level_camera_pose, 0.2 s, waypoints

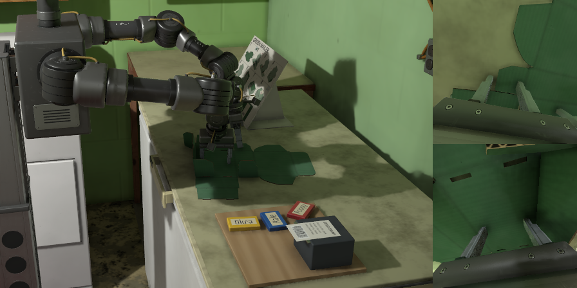R 11 853 1839, -1 95 32, -100 0 -3, 77. L 95 853 1995, 18 98 -7, 3 -8 -100, 50. Base. Camera 870, 1 40 92, 100 -1 0
R503713710499595532400500497077 L524713749518598493503492400050 B500500500

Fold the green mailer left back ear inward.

R503717711499595530400500496078 L524714746518598493504492400050
